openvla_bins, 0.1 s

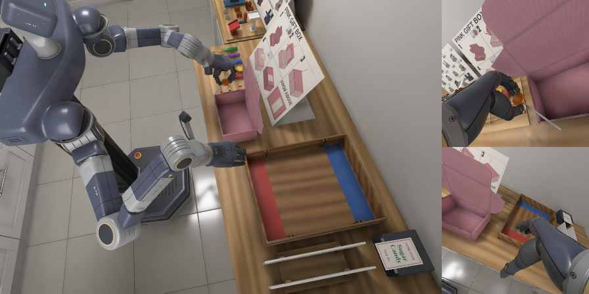R 6 25 830, 0 22 97, 98 -19 4, 96, tips 15 -12 123, 21 106 124, 4 106 125, -13 107 122, -28 104 102. L 18 -279 1085, 8 49 87, -92 36 -12, 28, tips 15 -24 124, 23 -67 125, 6 -67 126, -10 -43 56, -22 -41 51. Base. Camera 1798, -5 -46 -88

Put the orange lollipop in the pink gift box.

128 128 128 128 128 128 255 128 128 128 128 128 128 128 128 128 128 128 128 128 128 128 132 144 120 129 119 112 34 128 128 128 128 128 128 128 128 128 128 128 128 128 128 128 128 128 128
